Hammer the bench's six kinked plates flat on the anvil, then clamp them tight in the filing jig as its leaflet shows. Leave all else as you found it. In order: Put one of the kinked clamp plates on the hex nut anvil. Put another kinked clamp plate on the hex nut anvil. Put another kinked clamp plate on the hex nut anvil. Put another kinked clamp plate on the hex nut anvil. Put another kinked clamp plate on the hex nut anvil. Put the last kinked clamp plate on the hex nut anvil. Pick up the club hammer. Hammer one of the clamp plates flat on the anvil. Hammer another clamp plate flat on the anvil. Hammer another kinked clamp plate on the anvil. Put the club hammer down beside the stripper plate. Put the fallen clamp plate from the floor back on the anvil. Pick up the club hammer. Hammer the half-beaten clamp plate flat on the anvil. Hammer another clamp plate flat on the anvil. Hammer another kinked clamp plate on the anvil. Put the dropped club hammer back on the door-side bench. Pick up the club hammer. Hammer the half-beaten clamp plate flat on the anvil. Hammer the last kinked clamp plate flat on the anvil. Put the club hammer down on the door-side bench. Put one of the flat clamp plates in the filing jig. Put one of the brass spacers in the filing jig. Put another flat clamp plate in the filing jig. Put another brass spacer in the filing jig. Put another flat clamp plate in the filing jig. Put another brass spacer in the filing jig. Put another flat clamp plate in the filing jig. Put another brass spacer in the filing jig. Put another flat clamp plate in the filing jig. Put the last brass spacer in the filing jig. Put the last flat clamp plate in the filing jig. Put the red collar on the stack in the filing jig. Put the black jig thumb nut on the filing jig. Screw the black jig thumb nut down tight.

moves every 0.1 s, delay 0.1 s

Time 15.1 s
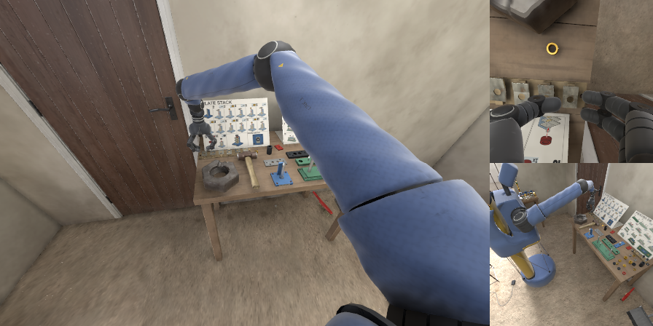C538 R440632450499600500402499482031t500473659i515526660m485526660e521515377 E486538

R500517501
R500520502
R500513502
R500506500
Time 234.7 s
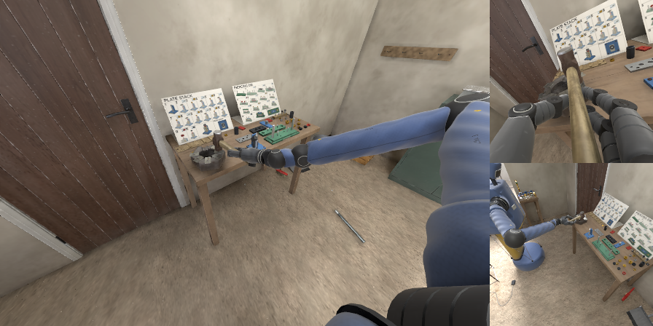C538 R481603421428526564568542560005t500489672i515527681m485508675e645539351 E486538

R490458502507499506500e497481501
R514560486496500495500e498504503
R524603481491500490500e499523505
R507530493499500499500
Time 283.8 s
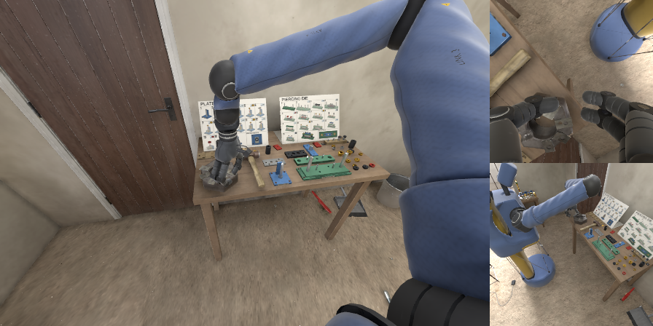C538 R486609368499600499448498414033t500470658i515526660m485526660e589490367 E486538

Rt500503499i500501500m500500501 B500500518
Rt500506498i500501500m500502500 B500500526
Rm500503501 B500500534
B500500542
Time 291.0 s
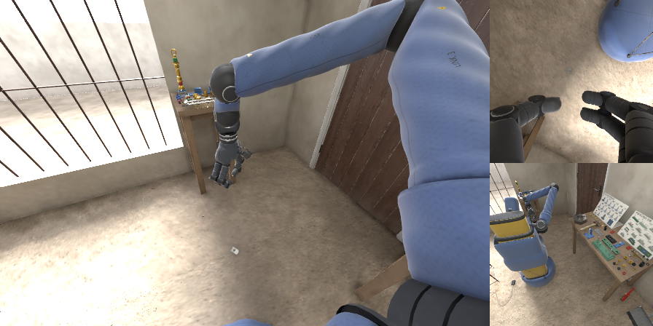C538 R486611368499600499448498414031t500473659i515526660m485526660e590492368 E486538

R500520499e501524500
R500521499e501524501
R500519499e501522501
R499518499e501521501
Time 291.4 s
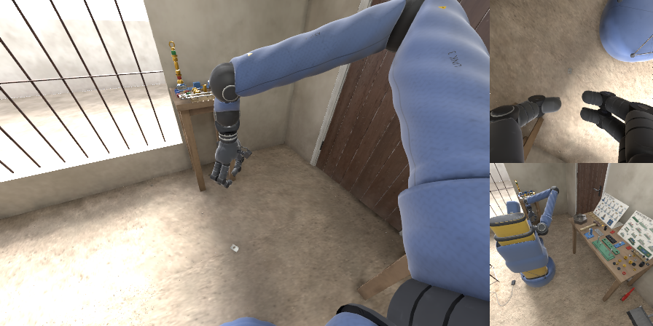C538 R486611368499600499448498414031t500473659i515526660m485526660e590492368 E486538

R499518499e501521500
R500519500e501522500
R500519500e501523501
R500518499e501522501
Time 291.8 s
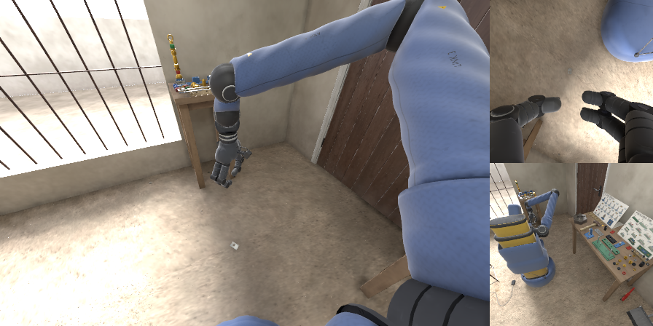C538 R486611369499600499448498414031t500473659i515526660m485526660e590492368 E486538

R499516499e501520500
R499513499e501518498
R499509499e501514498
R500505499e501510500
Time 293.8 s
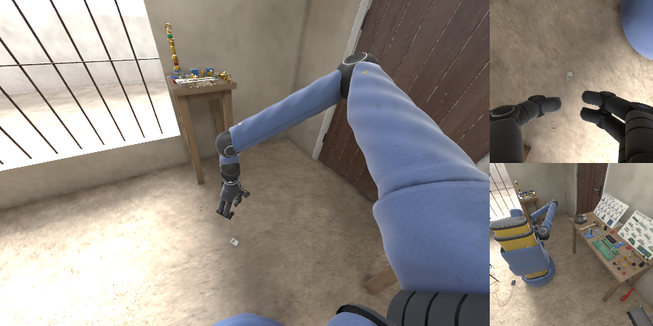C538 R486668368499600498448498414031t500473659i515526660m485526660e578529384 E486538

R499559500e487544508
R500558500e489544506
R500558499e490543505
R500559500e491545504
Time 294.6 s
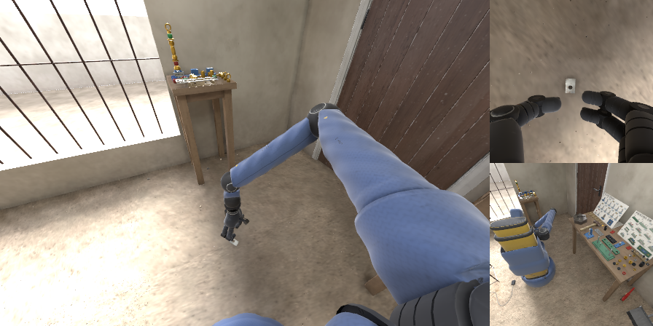C538 R485718368500600498448498414031t500473659i515526660m485526660e569565387 E486538

R501528500
R500520499
R499510500
R500502500
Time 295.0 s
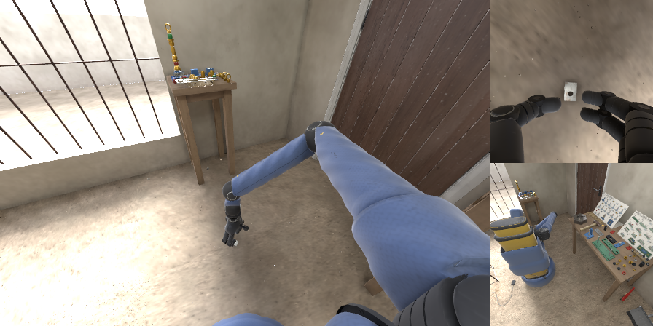C538 R486728368500600498448498414031t500473659i515526660m485526660e570575385 E486538

hold
hold
hold
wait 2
R500499500
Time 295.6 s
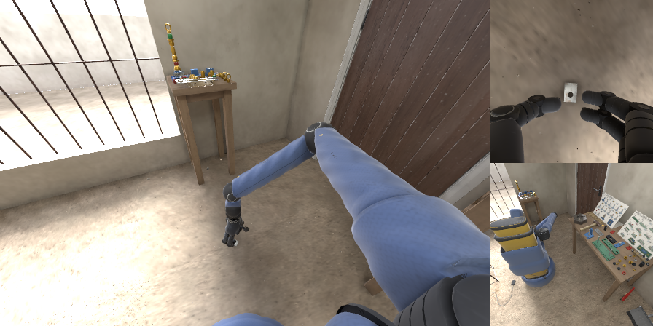C538 R486728368499600499448499414031t500473659i515526660m485526660e570575385 E486538

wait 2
R498510501
R497521502
R497528502
R497526502
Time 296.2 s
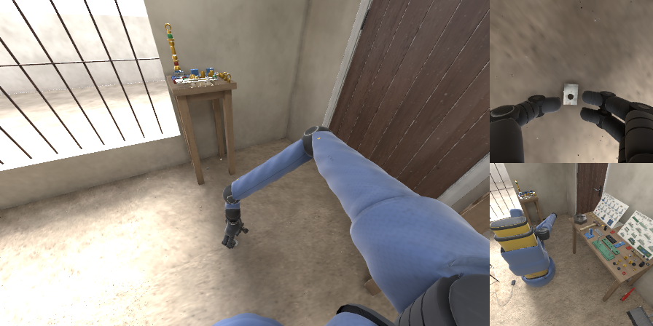C538 R484737369499600498448498414031t500473659i515526660m485526660e568580385 E486538

R497522501500499500500e499524495
R498516501e506525494
R499508500e507519495
Re504507498
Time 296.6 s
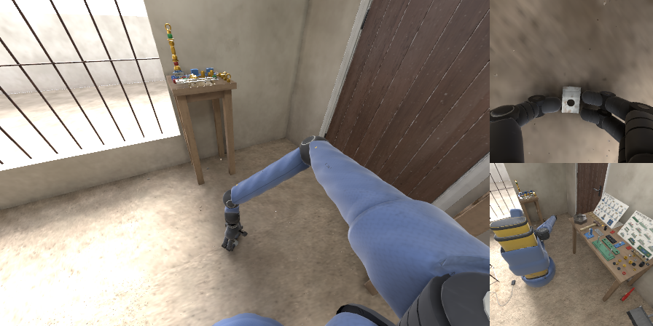C538 R484742369500600498449498414031t500473659i515526660m485526660e569589383 E486538

hold
R500499500
hold
R500500500
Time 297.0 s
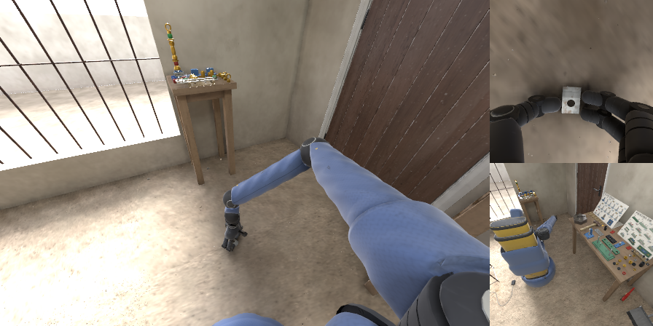C538 R484743370499600498449498414031t500473659i515526660m485526660e569589383 E486538

R500501501
R500503500
R500503500
R500499500
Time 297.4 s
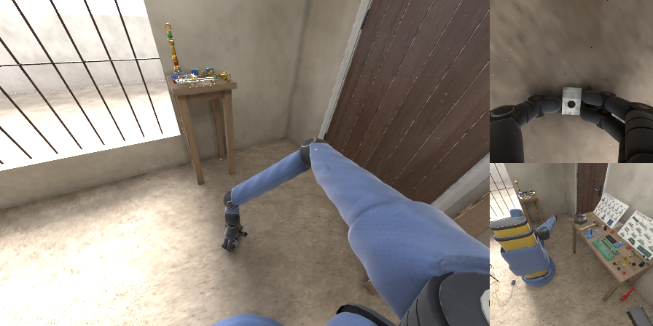C538 R484743370500600498449498414030t500473659i515526660m485526660e569590383 E486538

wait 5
R499499500t500502500i500499500m500498500
Rt500505500i500495500m500495500
R499498500m500495500
Rt500504500i500495500m500495500
R500498500t500498500i500500501m500499500
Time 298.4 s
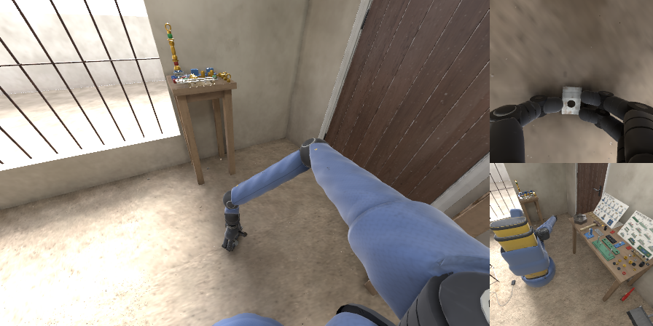C538 R483743370499600498449498414023t500476659i515522660m485522661e569590383 E486538

Rt500500499i500499499m500498499
Rt500502498i500498498m500498498
Rt500503499i500497499m500497499
hold
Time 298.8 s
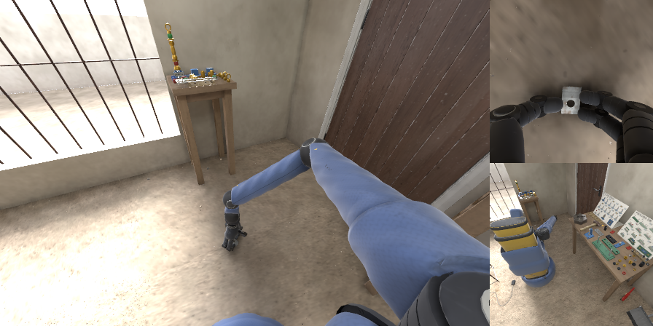C538 R484743370499600498449498414023t500475659i515522660m485521660e569590383 E486538

hold
hold
hold
R500484500
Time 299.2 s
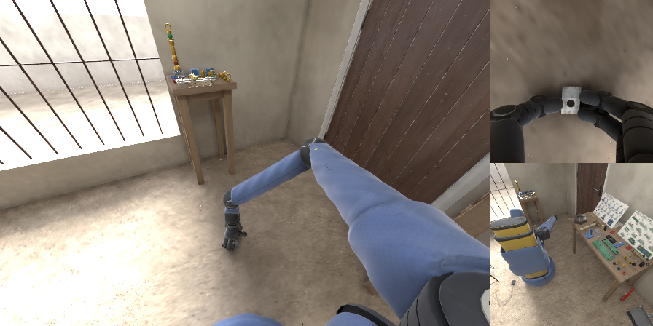C538 R484743370500600498449498414023t500476659i515521660m485521660e569590382 E486538

R500467500
R500451500e511469506
R500445499e511464506
R500441500e511463505
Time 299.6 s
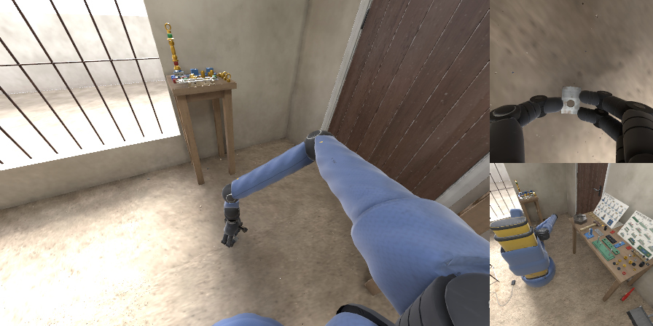C538 R484726370499600499449498414023t500475659i515521660m485521660e573578385 E486538

R500439500e511462504
R500440499e509462503
R500440500e508461502
R500440500e508460501
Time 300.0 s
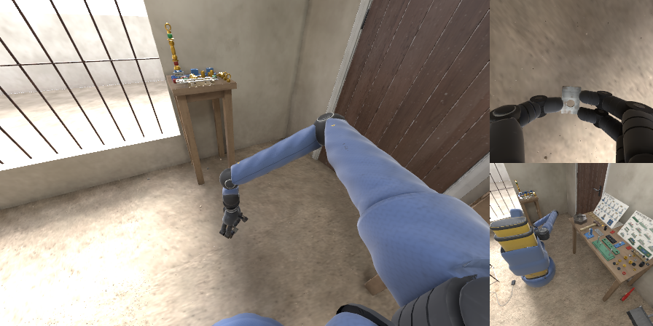C538 R484701370499600499449499414023t500475659i515521660m485521660e577562386 E486538

R500439500
R499439500
R500440499e507462497
R500440499e508460496
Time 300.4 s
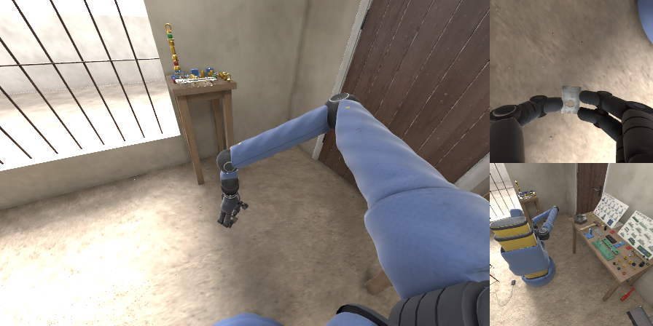C538 R484673370499600499449499414023t500475659i515521660m485521660e581545385 E486538

R500440499e509461495
R499439500e509462494
R499440499e508463493
R499440500e507462491
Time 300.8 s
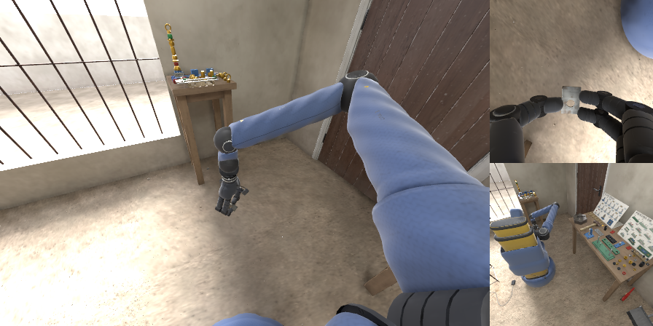C538 R484652370499600499449498414023t500475659i515521660m485521660e585529382 E486538

R500439500e508464490
R500440500e508464489
R499441499e507463488
R499446499e503454484
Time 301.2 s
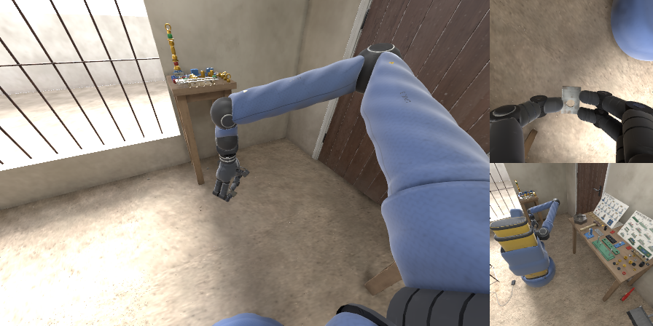C538 R484627370499600499449499414023t500475659i515521660m485521660e588513377 E486538

R499452499e500444479
R499461499e499448479
R499469499e501466485
R500483500e502487493
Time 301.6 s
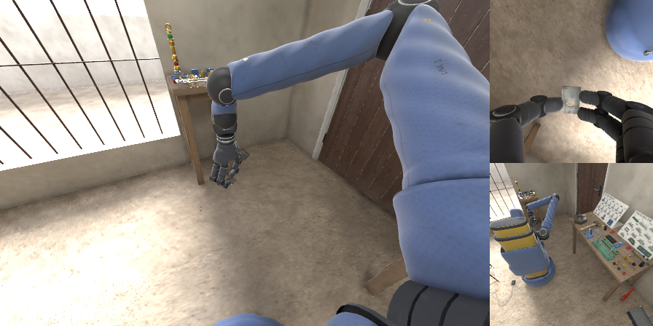C538 R484611370499600499449499414023t500475659i515521660m485521660e588493370 E486538

hold
hold
hold
R499498499500500500500
R500497499
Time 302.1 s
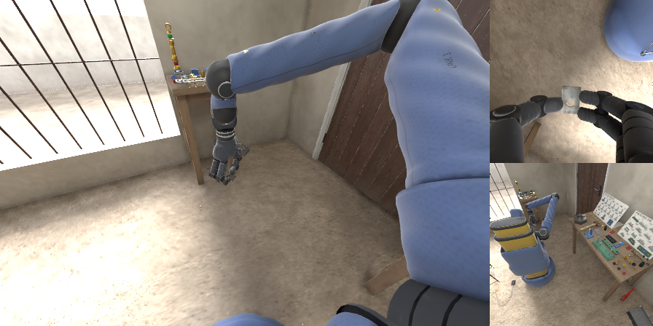C538 R484609370499600498449498414023t500475659i515521660m485521660e588492369 E486538

R500494499e502497501
R500490499e501493501
R499487500e501489501
R499485500e501488501
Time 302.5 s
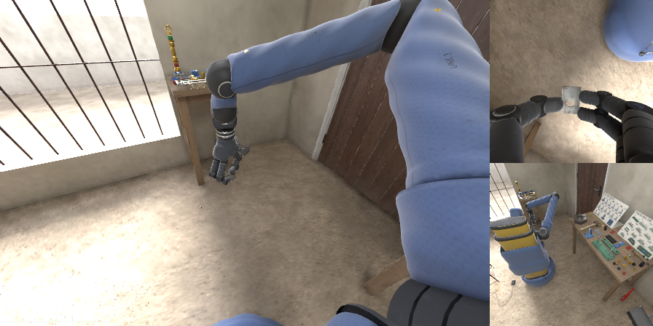C538 R484609370499600498449498414023t500475659i515521660m485521660e588492369 E486538

R499481499e501484501
R500478499e502481501
R500475499e502479500
R500472499e502478499
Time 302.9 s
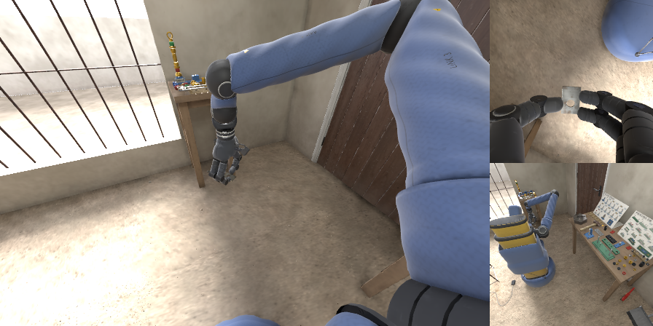C538 R484609370499600498449498414023t500475659i515521660m485521660e589493369 E486538

R499474499e502479499
R499476500e501481500
R500479499e501482501
R500478499e501481501
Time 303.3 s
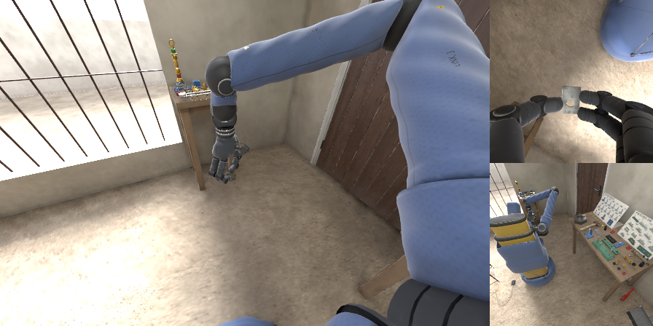C538 R484608370499600498449498414023t500475659i515521660m485521660e589491368 E486538

R500478499e501481501
R499477499e501481501
R499478499e501481501
R499477499e501480500
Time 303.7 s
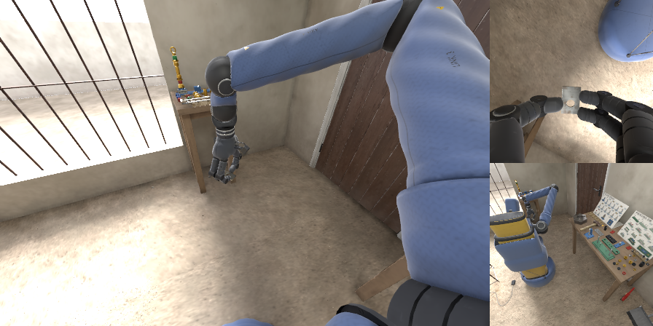C538 R484608370499600498449498414023t500475659i515521660m485521660e589491368 E486538

R500480499e501482501
R500479499e502481501
R500477500e502480501
R499476499e501480501
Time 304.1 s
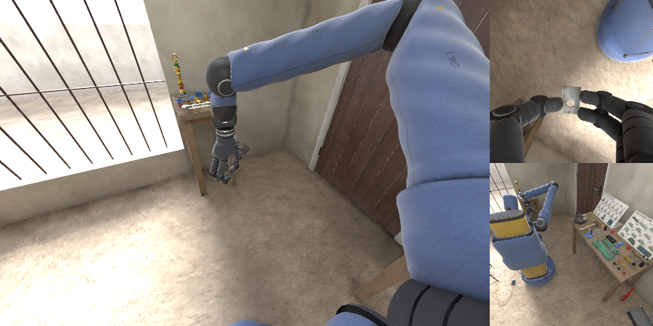C538 R484608370499600498449498414023t500475659i515521660m485521660e589491368 E486538

R499475499e501480500
R499478499e501481501
R500477499e502480501
R500476499e502479501
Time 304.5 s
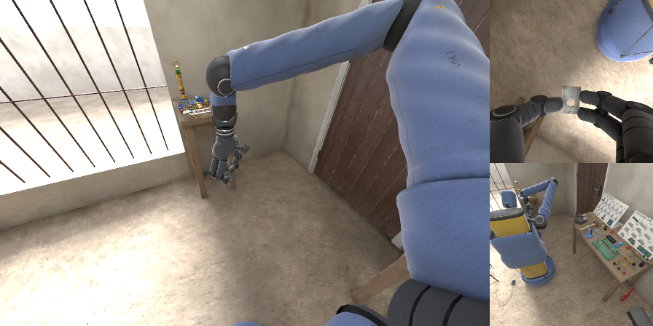C538 R484608370499600498449498414023t500475659i515521660m485521660e589491368 E486538

R499476499e501479500
R499478499e501481500
R499480499e501483501
R500480499e502483501
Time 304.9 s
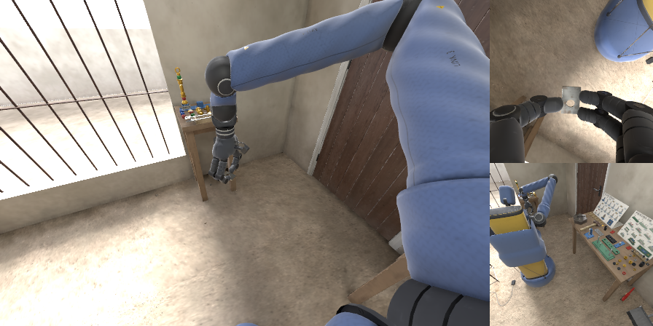C538 R484608370499600498449498414023t500475659i515521660m485521660e588492368 E486538

R500479499e502482501
R500479499e502481501
R499477499e501480501
R499476499e501480501
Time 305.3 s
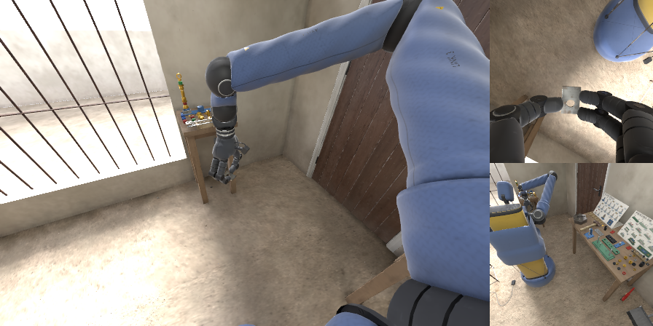C538 R484608370499600498449498414023t500475659i515521660m485521660e588491368 E486538

R499475499e502479500
R499478499e502481501
R499479499e501481501
R499477499t500504498e502480500
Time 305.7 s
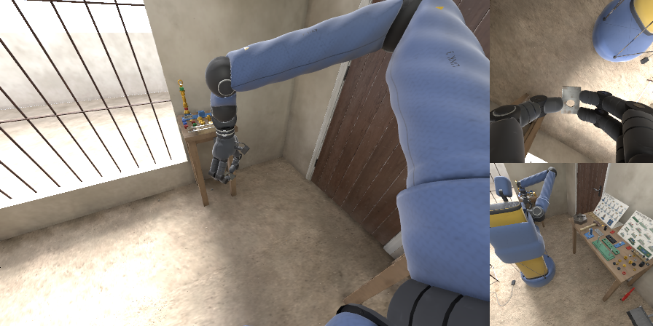C538 R484608370499600498449498414023t500475659i515521660m485521660e588492368 E486538

R500478499e502481500
R500477499e502482501
R499478499e502481501
R499477499e502481501
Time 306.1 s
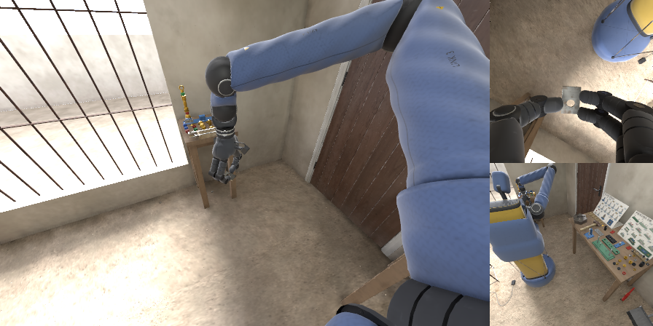C538 R484608370499600498449498414023t500476659i515521660m485521661e588492368 E486538

R499478498e502481501
R499478499e502481501
R500478499e501480500
R500479499e502481501
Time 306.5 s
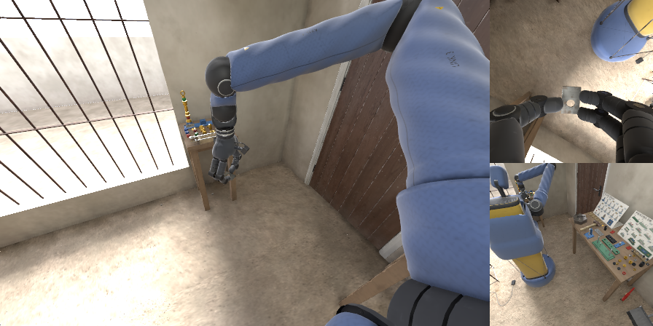C538 R484608369499600498449498414023t500476659i515521660m485521661e588491368 E486538

R499480499e501482502
R499483499e501484503
R499488499e501489502
R499491498e502494501
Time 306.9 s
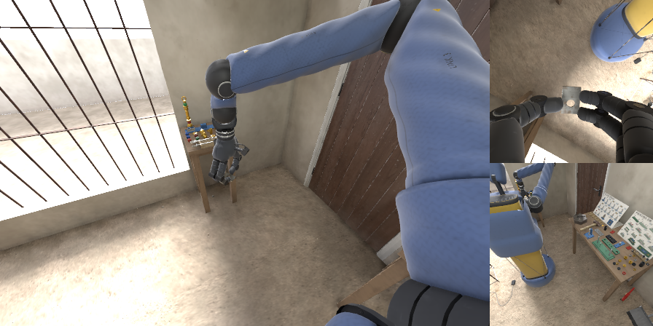C538 R484610370499600498449498414023t500476659i515521660m485521661e588492368 E486538

Re502498500
hold
hold
hold
R499500512500512500500
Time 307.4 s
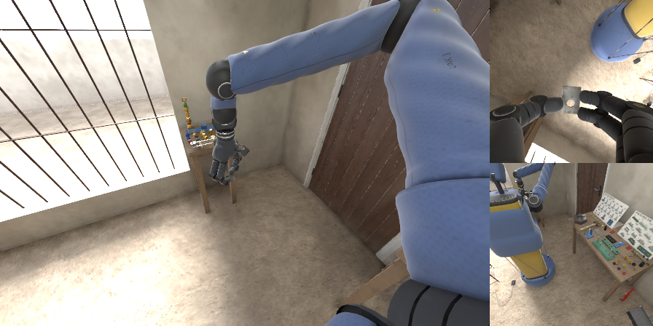C538 R484610369499600498449498414023t500476659i515521660m485521661e588492368 E486538

R499502526500526500500
R499505534500538500500e500503502
R499505534500545500500e496496499
R499503531501548500500e497501501
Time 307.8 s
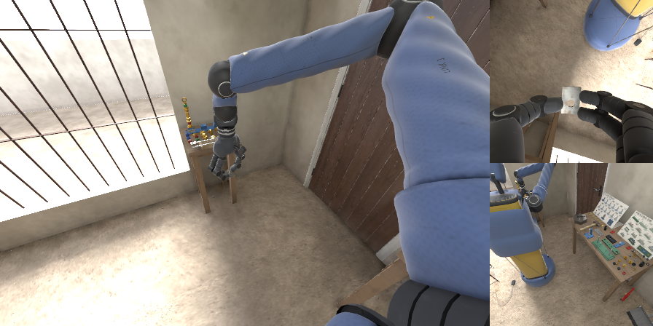C538 R483612382498600498414498448023t500476659i515521660m485521661e587493369 E486538

R499503529501549500500e500513506
R499503529501548500500e500516508
R499504529500548500500e498516508
R499504529500549500500e493505504
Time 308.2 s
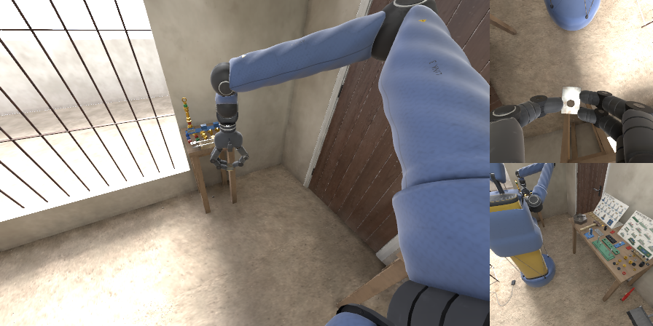C538 R483614393498600500400498508023t500476659i515521660m485521661e587498372 E486538

R499504530501549499500e490499502
R498503531501545499500e490503504
R498504530501541500500e493513507
R499503526501530500500e496513506
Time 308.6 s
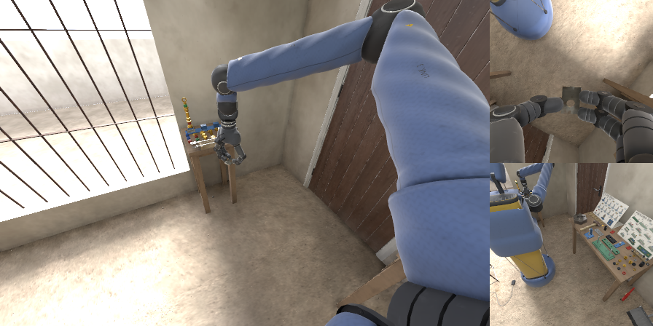C538 R483616406499600500427499569023t500476659i515521660m485521661e583499373 E486538

R500502520501520500500e496510505
R499500511501510500500
hold
hold
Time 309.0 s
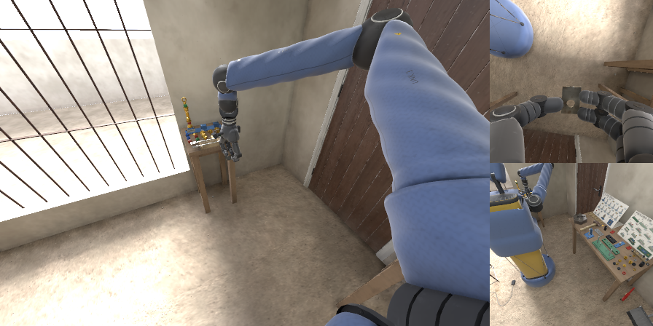C538 R483618414499600501447499585023t500476659i515521660m485521661e581501374 E486538

hold
hold
hold
B500500498
B500500493
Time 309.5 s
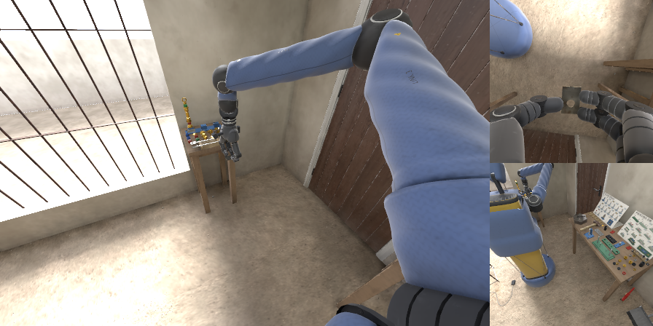C538 R483618414499600501447498585023t500476659i515521660m485521661e581501374 E486538

B500500485
B500500477
B500500468
B500500461
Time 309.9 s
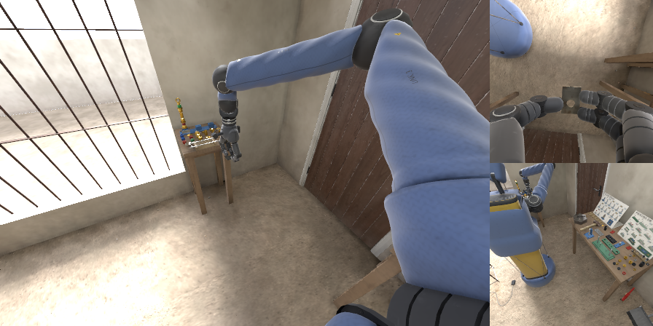C538 R483618414499600502447498585023t500476659i515521660m485521661e584501373 E486538

B501500454
B501500446
B500500439
B500499434
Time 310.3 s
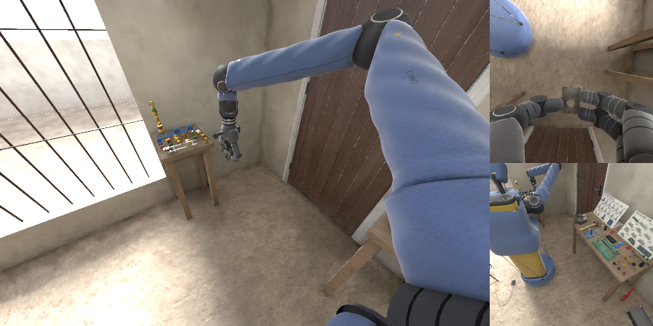C538 R483618414499600501447498585023t500476659i515521660m485521661e582501374 E486538

B501499429
B501500424
B500500420
B500500418
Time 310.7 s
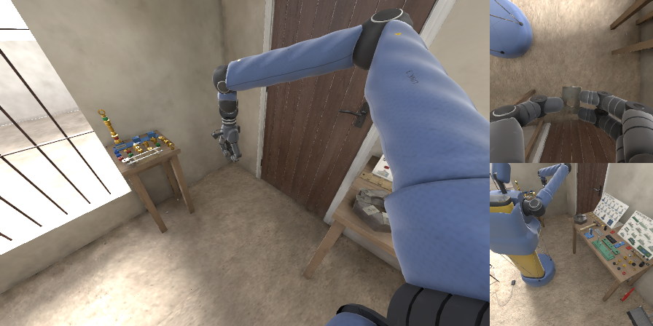C538 R483618414499600501447498585023t500476659i515521660m485521661e586501371 E486538

B501500415
B501499414
B501499412
B500500413
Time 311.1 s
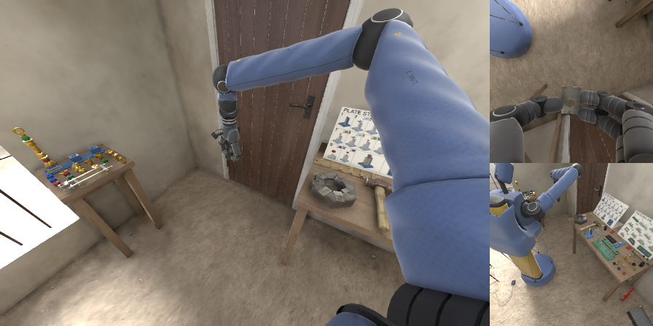C538 R483618414499600501447498585023t500476659i515521660m485521661e587501371 E486538

B500500414
B501500416
B501500419
B500499422
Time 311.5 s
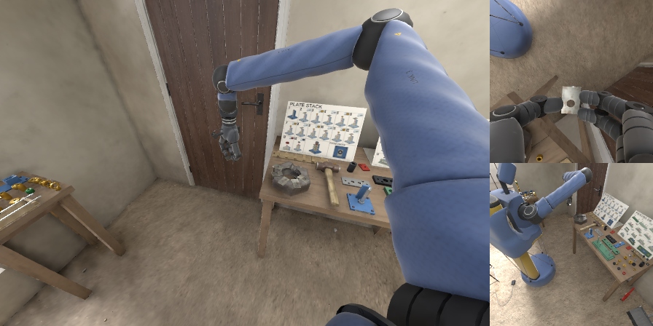C538 R483617414499600501447498585023t500476659i515521660m485521661e586501372 E486538

B500499426
B501500431
B501500437
B500500443
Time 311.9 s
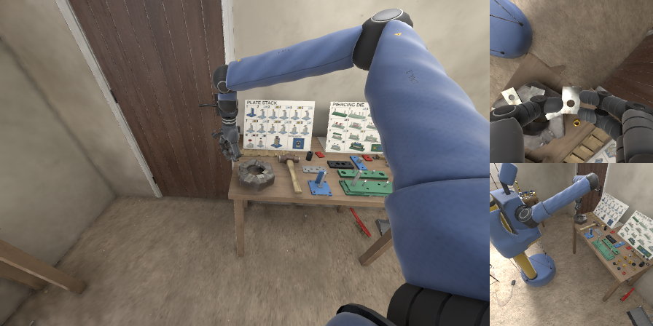C538 R483617414499600501447498585023t500476659i515521660m485521661e584501372 E486538

B500500449
B500500457
B500500465
B500500473
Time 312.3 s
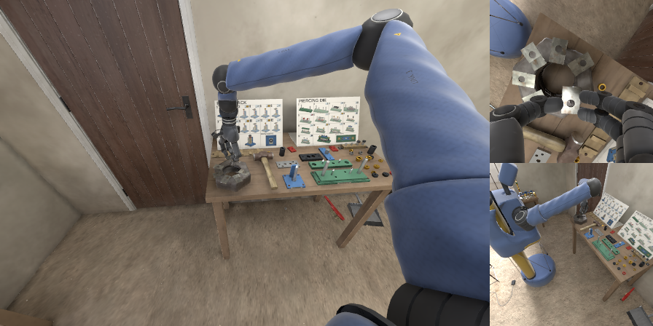C538 R483617414499600501447498585023t500476659i515521660m485521661e583501373 E486538

B501500481
B501500489
hold
hold
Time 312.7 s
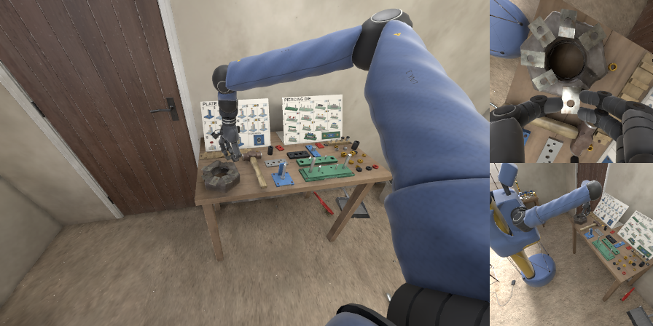C538 R483618414499600501447498585023t500476659i515521660m485521661e581501374 E486538

hold
R501507497
R502517496
R503523496
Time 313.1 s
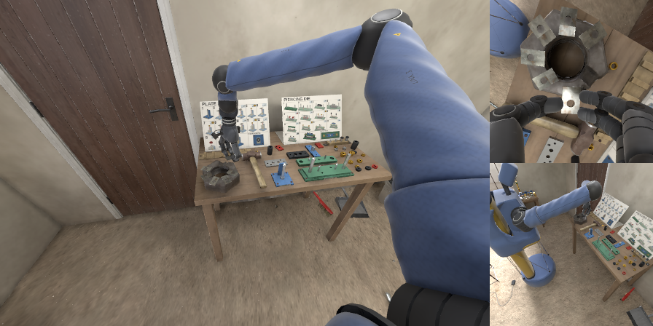C538 R484621413499600501447498585023t500476659i515521660m485521661e582504375 E486538

R502521497
R500517498
R499512498e499508503
R499506498
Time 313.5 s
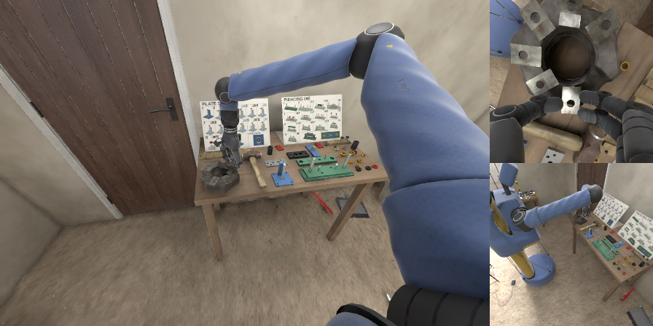C538 R484629412499600501447498585023t500476659i515521660m485521661e582508377 E486538

hold
hold
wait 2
R500498499
hold
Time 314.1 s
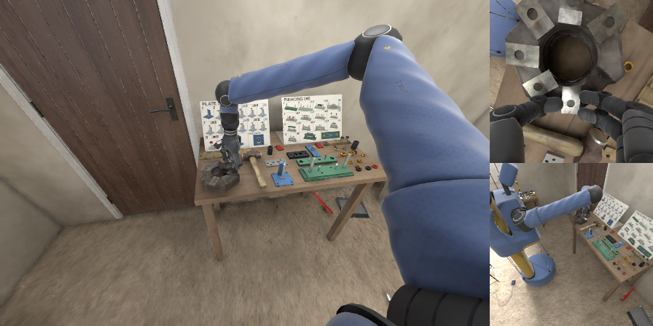C538 R484629412499600501447498585023t500476659i515521660m485521661e582508377 E486538

hold
R500499499
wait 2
Rt500503498i500498499m500498499
Rt500501500i500499500m500499500
Rt500499500i500501500m500501500
Rt500497500i500502500m500502500
Rt500496500i500504500m500504500
